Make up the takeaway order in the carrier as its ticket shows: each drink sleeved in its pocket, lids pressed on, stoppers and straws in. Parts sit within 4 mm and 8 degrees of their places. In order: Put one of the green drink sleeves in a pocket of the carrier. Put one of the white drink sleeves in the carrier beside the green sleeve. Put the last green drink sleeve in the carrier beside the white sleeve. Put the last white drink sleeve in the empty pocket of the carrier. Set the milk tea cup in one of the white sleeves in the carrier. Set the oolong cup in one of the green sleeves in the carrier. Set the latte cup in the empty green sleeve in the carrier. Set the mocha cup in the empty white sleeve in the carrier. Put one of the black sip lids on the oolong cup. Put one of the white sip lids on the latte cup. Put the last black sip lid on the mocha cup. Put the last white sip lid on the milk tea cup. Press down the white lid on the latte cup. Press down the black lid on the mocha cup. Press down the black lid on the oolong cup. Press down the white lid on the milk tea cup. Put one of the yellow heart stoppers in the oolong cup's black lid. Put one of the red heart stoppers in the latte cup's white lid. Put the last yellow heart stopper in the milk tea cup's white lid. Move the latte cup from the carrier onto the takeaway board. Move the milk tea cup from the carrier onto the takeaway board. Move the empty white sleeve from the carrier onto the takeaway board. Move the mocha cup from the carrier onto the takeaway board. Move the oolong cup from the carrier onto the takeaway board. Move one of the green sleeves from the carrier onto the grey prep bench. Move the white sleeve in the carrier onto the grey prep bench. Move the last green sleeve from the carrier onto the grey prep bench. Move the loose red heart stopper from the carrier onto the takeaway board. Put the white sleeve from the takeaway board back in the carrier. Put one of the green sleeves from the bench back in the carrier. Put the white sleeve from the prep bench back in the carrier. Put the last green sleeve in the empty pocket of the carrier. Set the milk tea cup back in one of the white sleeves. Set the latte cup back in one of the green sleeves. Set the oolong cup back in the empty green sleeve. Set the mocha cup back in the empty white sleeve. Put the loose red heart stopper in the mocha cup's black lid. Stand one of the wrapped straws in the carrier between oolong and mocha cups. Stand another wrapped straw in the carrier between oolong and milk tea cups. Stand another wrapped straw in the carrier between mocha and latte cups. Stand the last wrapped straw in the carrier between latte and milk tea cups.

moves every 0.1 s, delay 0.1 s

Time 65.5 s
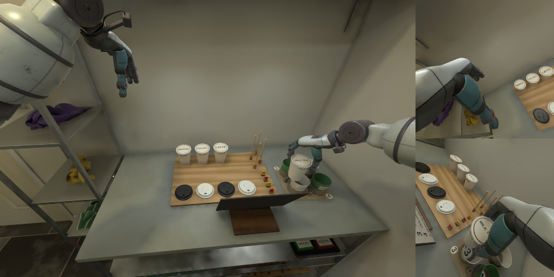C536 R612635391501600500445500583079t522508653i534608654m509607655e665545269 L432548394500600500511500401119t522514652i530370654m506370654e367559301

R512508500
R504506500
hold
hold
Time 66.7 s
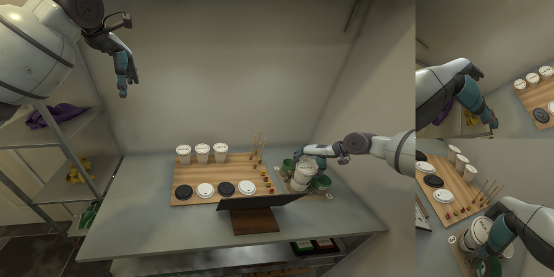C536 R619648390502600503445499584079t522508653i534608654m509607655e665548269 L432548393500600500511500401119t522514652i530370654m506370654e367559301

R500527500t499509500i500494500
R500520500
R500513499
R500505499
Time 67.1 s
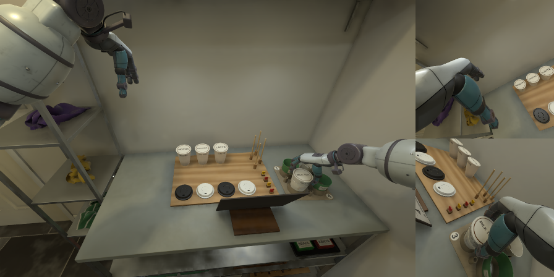C536 R619659390502600503445499584079t521508653i534607654m509607655e664551273 L432548393500600500511500401119t522514652i530370654m506370654e367559301

hold
R500499500
hold
R500500500t501507500i499496500m500497500
Rt500502500i500499500m500499500
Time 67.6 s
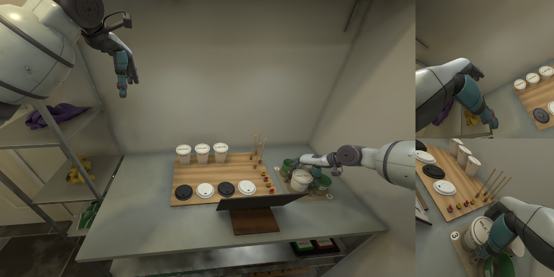C536 R619660390502600503445498584079t521508653i534607654m509607655e663551274 L432548393500600500511500401119t522514652i530370654m506370654e367559301

R499500500t500499500i500501500m500501500
hold
R500500500i500501500m500501500
Rt500499500i500501500m500501500
R500498500t500497500i500503500m500503500
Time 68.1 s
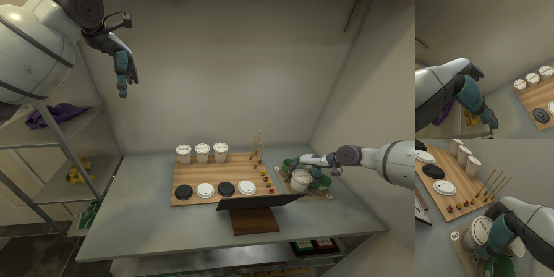C536 R619660390502600503445498584082t521506653i534609654m509609655e663551274 L432548393500600500511500401119t522514652i530370654m506370654e367559301

R500489500t500493500i500506500m500507500
R499479500t501491500i500509500m500509500
R493475502t501490500i500510500m500510500
R485477503500501500500m500507500
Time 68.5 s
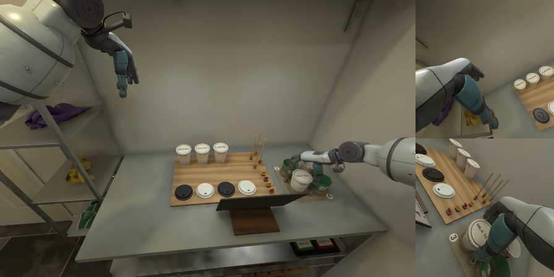C536 R618654391502600503446498584098t521498653i534617655m509617655e664550272 L432548393500600500511500401119t522514652i530370654m506370654e367559301

R470484508500503500500t500497500
R456491512499504500500e491493521
R448496514499504500500e486492531
R445498515500503500500e483493534
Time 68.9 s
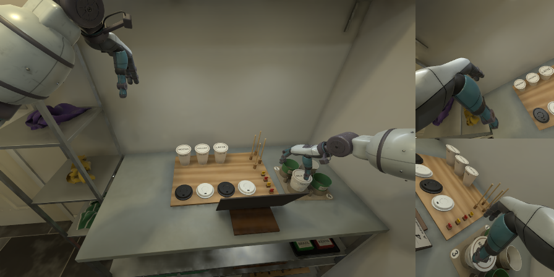C536 R603648394502600502449499586108t521494653i534622655m509622655e662548276 L432548393500600500511500401119t522514652i530370654m506370654e367559301

R445498515500504500500e482496533
R446497516500504501500e479497535
R446498516500504501500e477499536
R446498517500504500500e475501536
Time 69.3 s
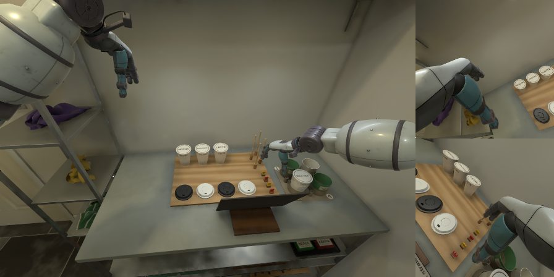C536 R580647401501600502454499589108t521494653i534622655m509622655e654546291 L432548393500600500511500401119t522514652i530370654m506370654e367559301

R446498519500504500500e472502536
R447497521501504500500e469502536
R447498520501504500500e467502535
R448499521500504500500e465504535
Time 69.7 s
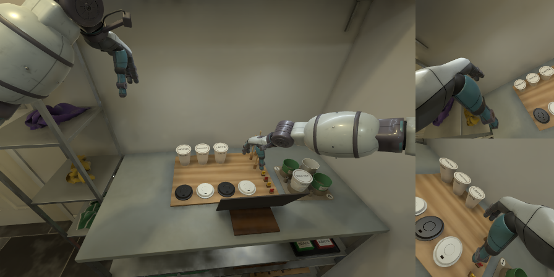C536 R556647409501600502460499592108t521494653i534622655m509622655e642546307 L432548393500600500511500401119t522514652i530370654m506370654e367559301

R449498523500504500500e463504534
R449499524500504500500e460504533
R449497525501504500500e458503531
R449497526501504500500e456504529
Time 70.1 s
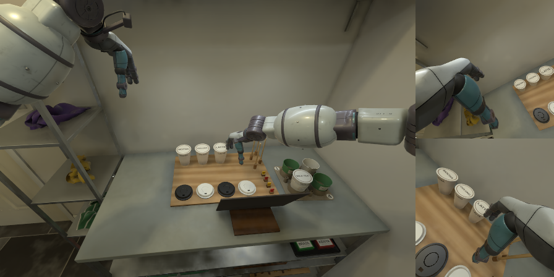C536 R533646419501600501466500594108t521494653i534622655m509622655e625547322 L432548393499600500511500401119t522514652i530370654m506370654e367559301

R450498526501504501500e454505527
R451499527501504500500e452505525
R451498528501504500500e449505523
R452499528500504500500e448507521
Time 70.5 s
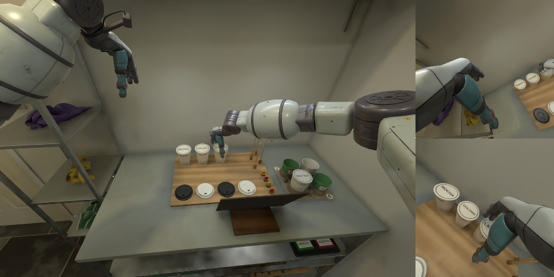C536 R511645431501600501472499596108t521494653i534622655m509622655e605549335 L432548393499600500511500401119t522514652i530370654m506370654e367559301

R457501526501504500500e452508517
R464506521501503500500e457510513
R477510514501502500500
R490510508
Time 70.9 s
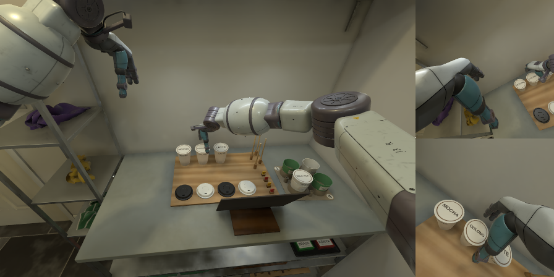C536 R493646441501600500477500597108t521494653i534622655m509622655e583553342 L432548393500600500511500401119t522514652i530370654m506370654e368559301

R498509503
R500503500
hold
hold
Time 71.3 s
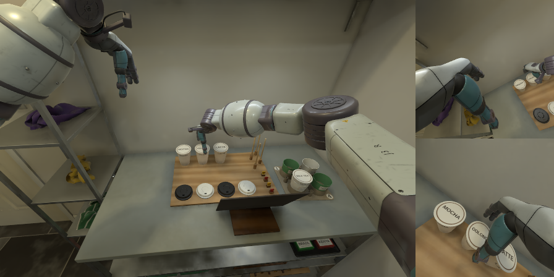C536 R492649442501600501478499597108t521494653i534622655m509622655e578556343 L432548393500600500511500401119t522514652i530370654m506370654e367559301

hold
hold
R500512500t500502500i499498500m500499500
R499523499499500501500t500506500i499494500m500495500
